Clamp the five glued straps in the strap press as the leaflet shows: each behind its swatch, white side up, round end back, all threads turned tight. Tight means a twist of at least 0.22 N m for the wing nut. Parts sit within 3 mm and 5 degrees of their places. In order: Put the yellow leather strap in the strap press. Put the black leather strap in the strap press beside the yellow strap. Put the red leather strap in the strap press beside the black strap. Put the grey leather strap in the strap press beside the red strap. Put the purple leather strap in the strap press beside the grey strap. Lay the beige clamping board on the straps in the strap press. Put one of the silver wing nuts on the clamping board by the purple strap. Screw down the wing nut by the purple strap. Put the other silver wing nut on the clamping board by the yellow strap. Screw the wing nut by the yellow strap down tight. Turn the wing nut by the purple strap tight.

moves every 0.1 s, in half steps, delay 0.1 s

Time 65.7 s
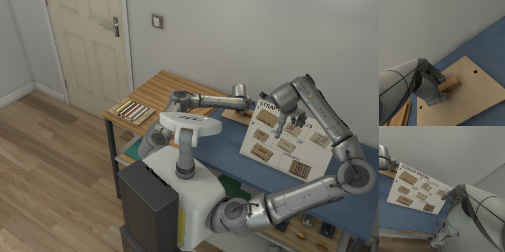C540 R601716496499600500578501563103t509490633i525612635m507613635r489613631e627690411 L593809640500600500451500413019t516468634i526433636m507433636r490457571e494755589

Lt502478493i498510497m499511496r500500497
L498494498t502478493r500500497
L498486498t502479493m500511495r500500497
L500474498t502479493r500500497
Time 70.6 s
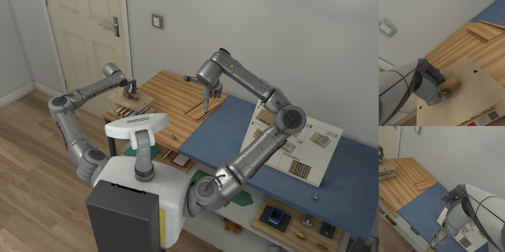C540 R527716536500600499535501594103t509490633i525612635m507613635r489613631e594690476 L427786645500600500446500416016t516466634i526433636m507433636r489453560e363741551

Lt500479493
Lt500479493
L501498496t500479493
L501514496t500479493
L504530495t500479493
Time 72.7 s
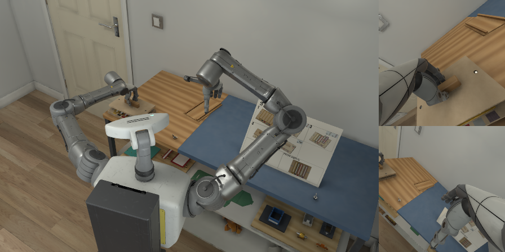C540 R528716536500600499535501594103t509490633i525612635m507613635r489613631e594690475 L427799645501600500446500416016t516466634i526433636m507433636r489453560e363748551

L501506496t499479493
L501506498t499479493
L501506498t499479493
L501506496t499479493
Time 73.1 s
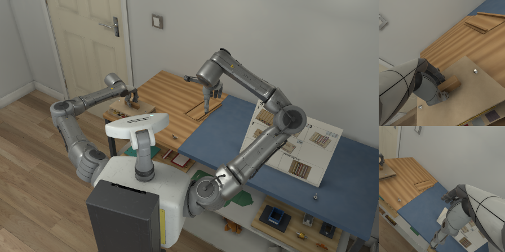C540 R528716536500600499535501594103t509490633i525612635m507613635r489613631e594690475 L427802646501600500446500416016t516466634i526433636m507433636r489453560e363749551

L501506496t499479493
L501506496t499479493
Lt499479493
Lt499479493
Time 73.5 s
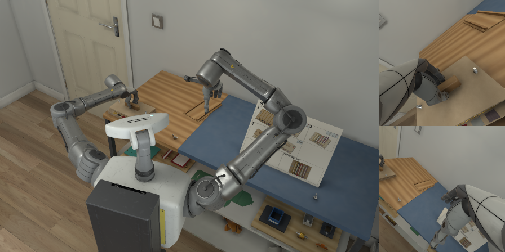C540 R528716536500600499535501594103t509490633i525612635m507613635r489613631e594690475 L427804645501600500446500416016t516466634i526433636m507433636r489453560e363750551

Lt499479493
Lt499479493
L503498499t499486496i499506498m499507497
Lt500497499i500501499m500502499
Lt500501500i500499500m500499500
hold
Li500499500m500499500
Lt500501500i500499500m500499500
Lt500503500i500496500m500496500
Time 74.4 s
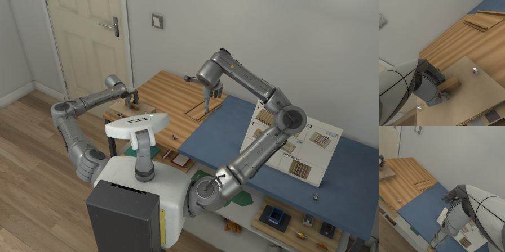C540 R528716536500600499535501594103t509490633i525612635m507613635r489613631e594690476 L427804646501600500446500416021t515469634i526431635m507431636r489453560e363750551

Lt499507500i500493500m500493500r500502504
Lt499505500i500495500r500503507
Lt500502500r500503507
Lr500501506
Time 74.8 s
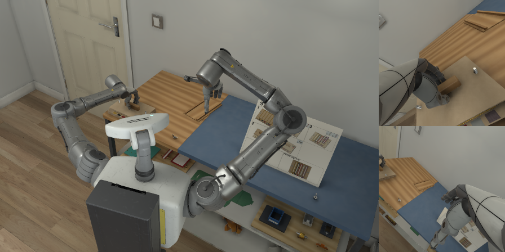C540 R528716536500600499535501594103t509490633i525612635m507613635r489613631e594690476 L427804646501600500446500416033t514474634i526425636m507425636r489456566e363750551

Lr500500504
L501490496m500501500r500500503
L501466498
L504446493
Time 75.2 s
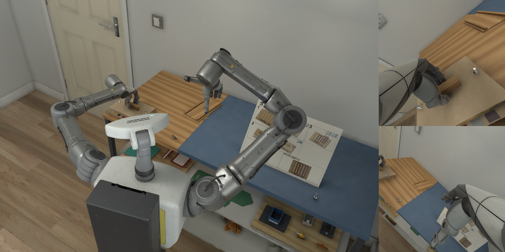C540 R528716536500600499535501594103t509490633i525612635m507613635r489613631e594690476 L427801646501600500446501416032t515474634i526425636m507425636r489457571e363749551

L520440479i499500500
L540448461500502500500t501497500i499503500m500504500e502474501
L566464440499504502500t500495499m499503499e502480501
L585478423499506502500t500499500i500501500e507492504
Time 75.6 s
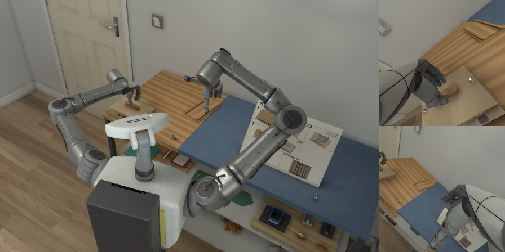C540 R528716536500600499535501594103t509490633i525612635m507613635r489613631e594690476 L435791638501600500445501416027t515471634i525428636m507428636r489457571e362744550

L593490415500506500500t500499500i500501500m500501500e509498505
L596490414500506500500t500492498i500504499m500505499r500500499
L595496411498506499500t500499500i500502500m500501500r500500501
L596496414498506499500i501500500m500499500r500500501
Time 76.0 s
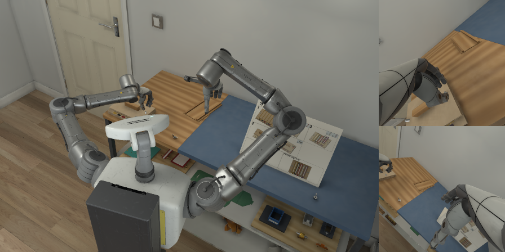C540 R528716536500600499535501594103t509490633i525612635m507613635r489613631e593691475 L455790621500600501442501419019t516466633i525431635m507431635r489457571e364744552

L593500415500506500500t499503501i500499500
L593504415500506500500
L594512413498506499500
L590524418498506499500
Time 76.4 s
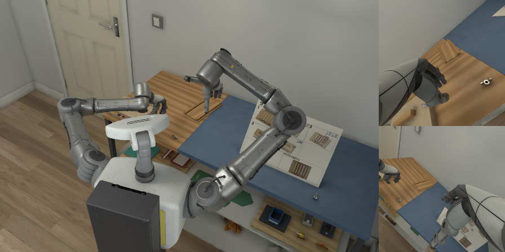C540 R528716536500600499535501594103t509490633i525612635m507613635r489613631e593691476 L475791603500600501439501421024t515470634i525430635m507429635r489457572e373747557

L580542425500506500500
L565556437e551540517
L540558461500504500500
L519550481
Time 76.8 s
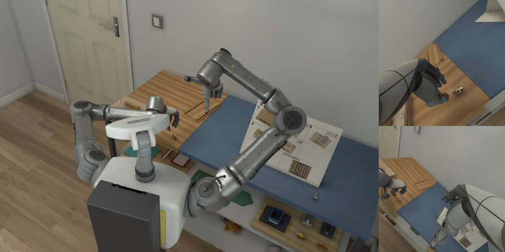C540 R528716536500600499535501594103t509490633i525612635m507613635r489613631e593690476 L489801591500600501436501423024t515470634i525430635m507429635r489457572e383755560

L505532491
hold
hold
hold
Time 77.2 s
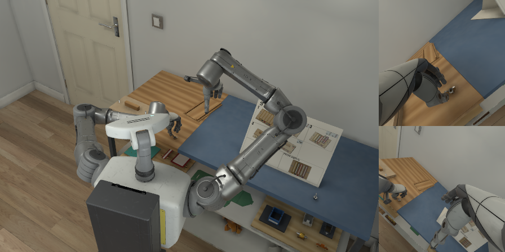C540 R528716536500600499535501594103t509490633i525612635m507613635r489613631e594690476 L489806590500600501436501423024t515470634i525430635m507429635r489457572e384758560

hold
hold
L498498499
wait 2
L506508494
L514516490498500499500
L512522489
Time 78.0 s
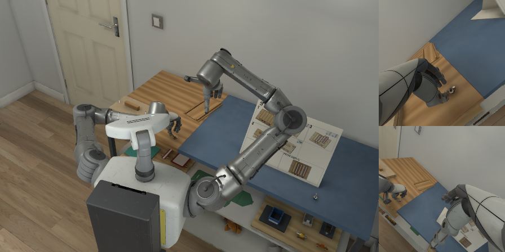C540 R528716536500600499535501594103t509490633i525612635m507613635r489613631e594690476 L490807589500600500436500423024t515470634i525430635m507429635r489457572e385759560

L506522494500500500500
L501522496
L501520498
L501512498
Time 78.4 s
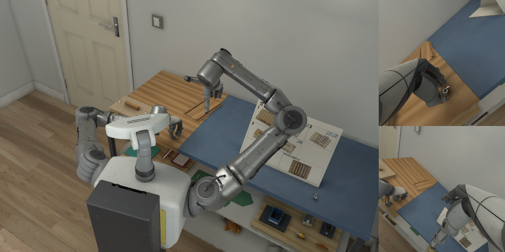C540 R528716536500600499535501594103t509490633i525612635m507613635r489613631e594690476 L491812588500600500436500423024t515470634i525430635m507429635r489457572e386763560

hold
Lt500498500m500501500
L499500497t501495500i500504500m500505500
hold
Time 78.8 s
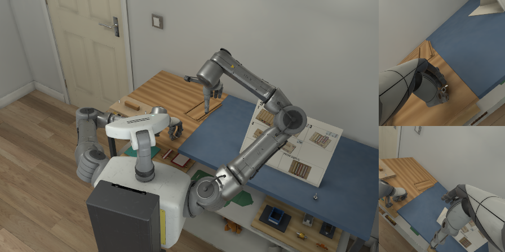C540 R528716536500600499535501594103t509490633i525612635m507613635r489613631e594690476 L491813588500600500436500423022t515469634i525430635m507431635r489457572e386763560

Lt501495500i500504500m500505500
Lt501495500i500504500m500505500
Lt501495500i500504500m500505500
Lt501494499i500504500m500504500
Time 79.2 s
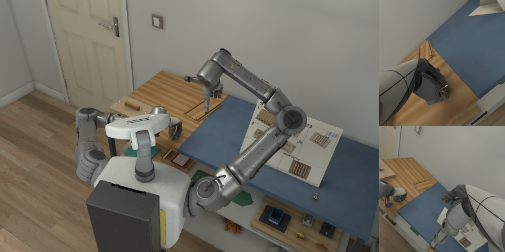C540 R528716536500600499535501594103t509490633i525612635m507613635r489613631e594690476 L491813588500600500436500423012t516465635i525436635m507437635r489457572e386763560

L500502500t501496499i500504500m500501500
Lt501494498i500500499m500502499r500500499
Lr500500497
L500500500t501493499i500500499m500503499
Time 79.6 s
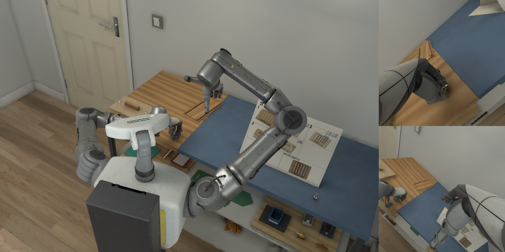C540 R528716536500600499535501594103t509490633i525612635m507613635r489613631e594690476 L491813588500600500436500423010t516464634i525437634m507438635r489456570e386763560

L501490498i500501500r500500497
L501478498t500495499r500500497
L501468498r500499497
L499468497
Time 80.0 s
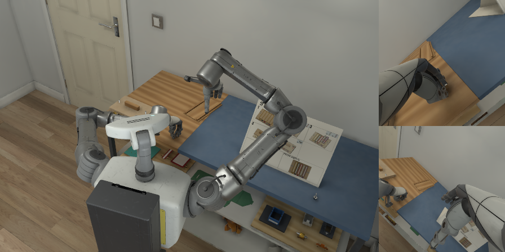C540 R528716536500600499535501594103t509490633i525612635m507613635r489613631e594690476 L492809588500600500436500423009t516463635i526437635m507437636r489456566e386761560

L499478497
hold
hold
hold
L492468506
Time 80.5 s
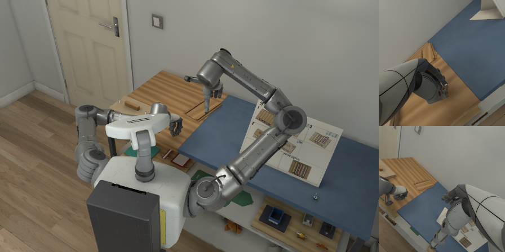C540 R528716536500600499535501594103t509490633i525612635m507613635r489613631e594690476 L492807588500600500436500423009t516463635i526437635m507437636r489456566e386760560

L482436515500498500500e487450502
L458422539500496500500e473438498
L432430564500494500500
L414450583500492500500
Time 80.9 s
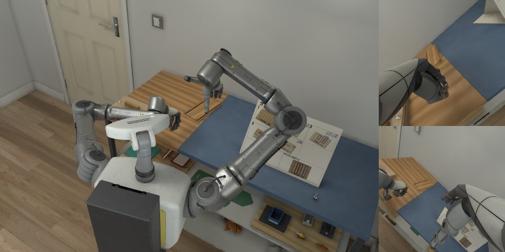C540 R528716536499600499535501594103t509490633i525612635m507613635r489613631e593691475 L485795594500600500437500422009t516463635i526437635m507437636r489456566e379749559

L407470591500492500500t500496499m500504498
L403488596500492500500
L403498594502490501500e461490483
L405510591502490501500
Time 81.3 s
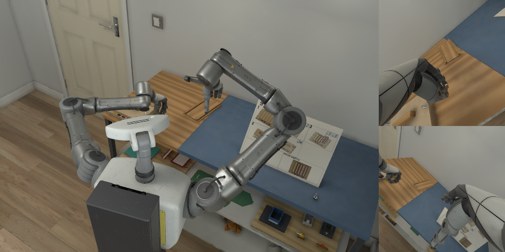C540 R528716536500600499535501594103t509490633i525612635m507613635r489613631e593691475 L466790614500600499442500419009t516463635i526437635m507438636r489456566e369745555

L411518584502492501500
L434532565502494501500
L456536542
L479526518502498501500
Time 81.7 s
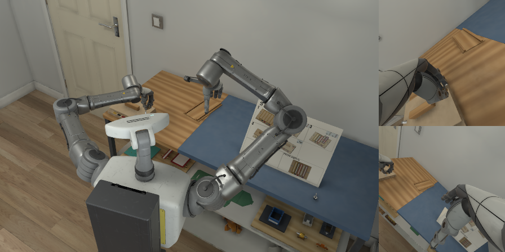C540 R528716536500600499535501594103t509490633i525612635m507613635r489613631e594690476 L449795630500600500446500416009t516463635i526437635m507438635r489456566e366747553

hold
L501498496
hold
hold
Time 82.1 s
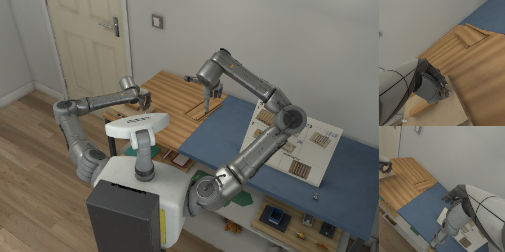C540 R528716536500600499535501594103t509490633i525612635m507613635r489613631e594690476 L448797632500600500446500416009t516463635i526437635m507438635r489456566e366748553

hold
hold
L503498497
hold
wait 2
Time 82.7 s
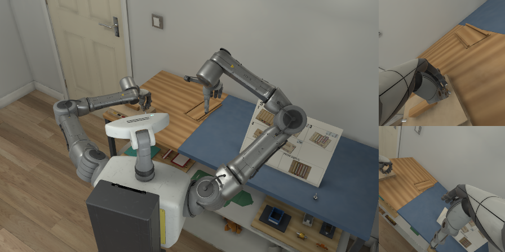C540 R528716536500600499535501594103t509490633i525612635m507613635r489613631e594690476 L448798632500600500447500415009t516463635i526437635m507438635r489456566e366748553

L501506498
L501514498
L501518498
L501516498
L501516498
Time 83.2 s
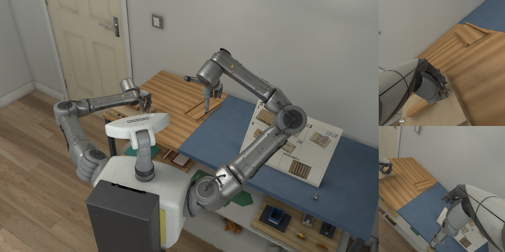C540 R528716536500600499535501594103t509490633i525612635m507613635r489613631e594690476 L448801632500600500447500415009t516463635i526437635m507438635r489456566e366750553

L501516496
L501510496
hold
hold
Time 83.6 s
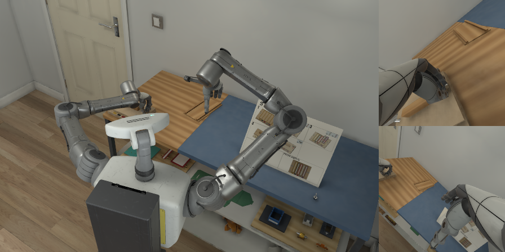C540 R528716536500600499535501594103t509490633i525612635m507613635r489613631e594690476 L448804632500600500447500415010t516464635i526437635m507437636r489456566e366751553

Lt500496499m500503499
Lt500499500i500501500m500501500
Lt500501500i500499500m500499500
hold
Lt500501500i500498500m500499500
Lt500501500m500499500
Lt500503500i500497500m500497500
Lt499506499i500493500m500492499r500500502
Lt499508500i500490501m500490500r500501504
Lt498510500i500488501m500489500r500501504
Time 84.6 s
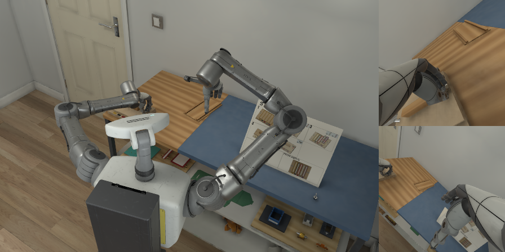C540 R528716536500600499535501594103t509490633i525612635m507613635r489613631e594690476 L448804632500600500447500415021t515469634i526431635m507431635r489456567e366752553

Lt499509500i500490500m500491500r500501503
Li500495500
Lr500500501
hold
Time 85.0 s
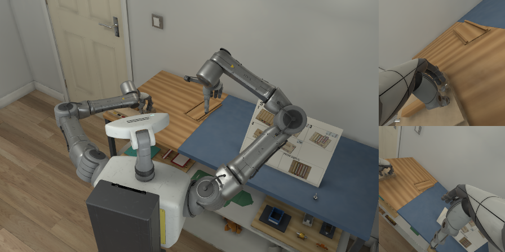C540 R528716536500600499535501594103t509490633i525612635m507613635r489613631e594690476 L448804632500600500447500415042t514479634i526420636m507420635r489457571e366752553

L502496501
L510492508
L516488516
L504490527500500500500
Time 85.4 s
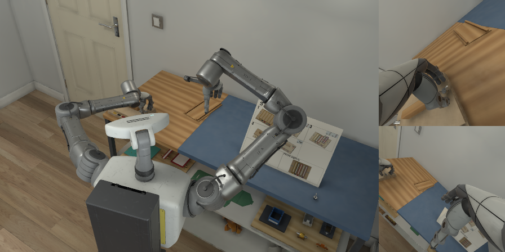C540 R528716536500600499535501594103t509490633i525612635m507613635r489613631e594690476 L450803634500600500447500415043t514479634i526420636m507420635r489457571e368751554

L491496535
L496498539
L513498536
L534496524t501497500e544502519
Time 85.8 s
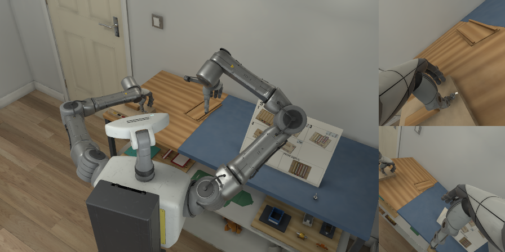C540 R527716536500600499535501594103t509490633i525612635m507613635r489613631e594690476 L450802641500600500446500416047t513483634i526420636m507420635r489457571e374752557

L544498506t501495499e541502518
L541498484t501494499e522500509
L533498465t501493499
L511498455
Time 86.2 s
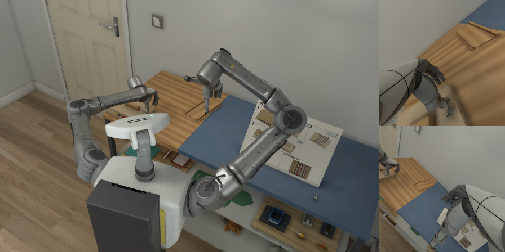C540 R528716536500600499535501594103t509490633i525612635m507613635r489613631e594690476 L457802640500600500446500416040t514477633i526420636m507420635r489457571e378751558

L490498454
L471500467
L461500485t499504501
L458500507t499506501
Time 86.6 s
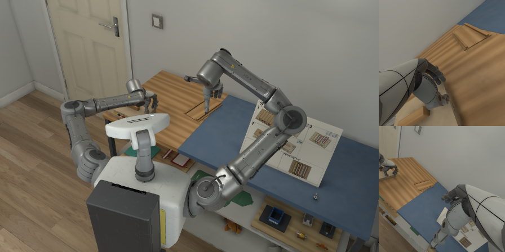C540 R528716536500600499535501594103t509490633i525612635m507613635r489613631e594690475 L453802634500600501446500416036t515472633i526420636m507420635r489457571e371751555

L464500526t499508501
L481500540t498509501
L498504546t499507501
L520504536t500502501
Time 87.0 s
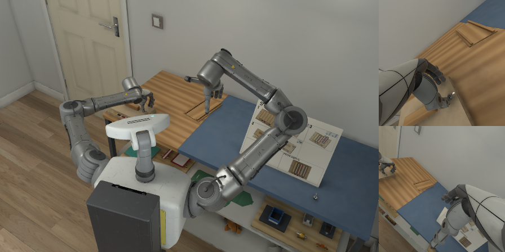C540 R528716536500600499535501594103t509490633i525612635m507613635r489613631e594690476 L450803640500600500447500415048t513485634i526420636m507420635r489457571e373751556

L539500517
L543496491t501494500
L539496473t501492500
L528496454t501493499
